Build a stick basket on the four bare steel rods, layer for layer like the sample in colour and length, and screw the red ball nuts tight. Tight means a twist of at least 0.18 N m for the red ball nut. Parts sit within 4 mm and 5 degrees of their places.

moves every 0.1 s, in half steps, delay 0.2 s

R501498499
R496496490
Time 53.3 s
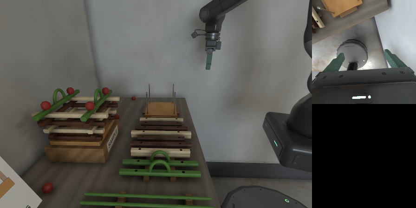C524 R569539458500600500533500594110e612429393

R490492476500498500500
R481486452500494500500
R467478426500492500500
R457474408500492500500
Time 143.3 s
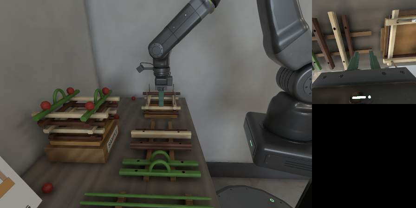C524 R507570407500600501505499600027e559440380

R502542479
R501526496
R501510501
hold
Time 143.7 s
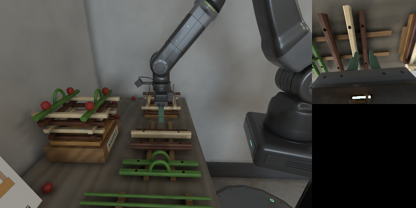C524 R506581394500600500505500600027e552444374

hold
hold
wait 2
R503500503
hold
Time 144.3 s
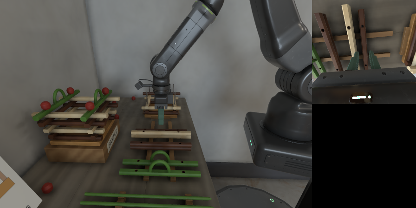C524 R506582394500600500505500600027e551445374

hold
hold
R503512500
R501528501
R501544501
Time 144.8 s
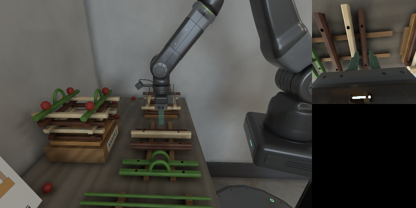C524 R506583394499600500505500600027e551445375

R501550501500500500500
R503542500
R503526500
R503510500
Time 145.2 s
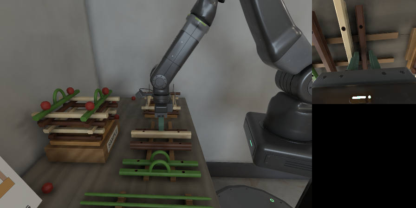C524 R506593395500600500505500600027e544450375

hold
hold
R501498499500500500483
hold
hold
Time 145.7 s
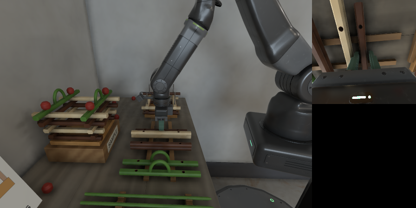C524 R506595395500600500505500600027e542453376

hold
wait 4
R501482501
R501462504
R503434520
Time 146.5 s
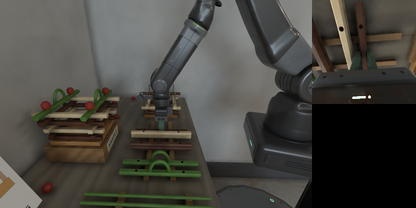C524 R506595395500600500505500600017e542453375

R501412538
R501408564
R502416585
R502426599
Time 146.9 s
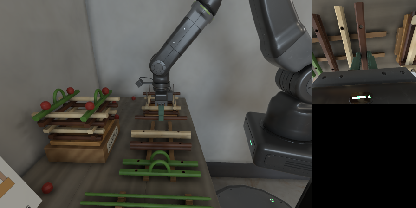C524 R506579401500600500505500600017e552445377

R503436603
R502448602
R502464593
R502486568
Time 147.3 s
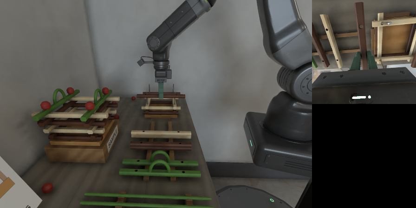C524 R507563423500600499505501600017e562439386

R503504537
R503506514
hold
hold
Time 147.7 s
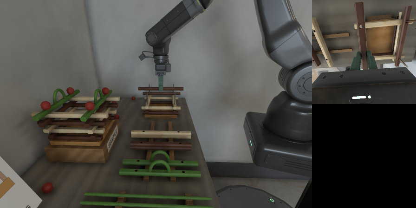C524 R507561436500600500505500600017e562441393

hold
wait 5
R503506497
R503512497
R501516499
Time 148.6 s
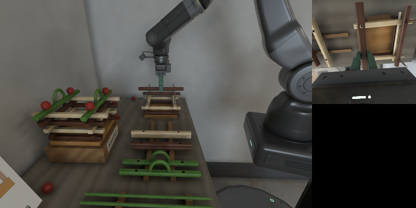C524 R507561436500600500505500600017e562441394

R500520500
R501532499
R501542499
R501552499
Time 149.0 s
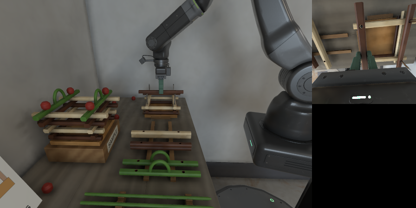C524 R507566436500600500505500600017e560442394

R501556499
R501544499
R501526499
R501510499
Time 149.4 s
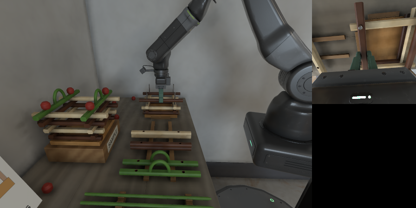C524 R507578436500600500505500600017e554447397

hold
hold
R501500499500500500515
R501500499500500500510
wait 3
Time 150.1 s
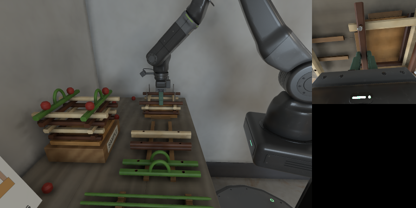C524 R507580436500600500505500600017e552449398

hold
R501488499
R501472499
R502456487
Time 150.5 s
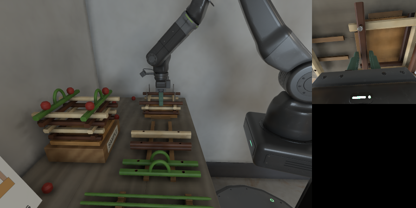C524 R507580436500600500505500600027e551449398

R502444467
R500444438
R498456407
R498472384
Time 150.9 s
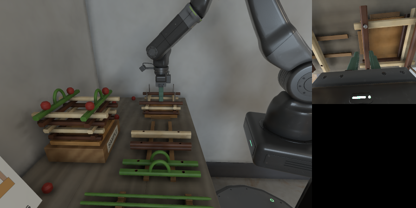C524 R507571432500600500505500600027e557444394

R498482376
R498492376
R498502376
R498510376
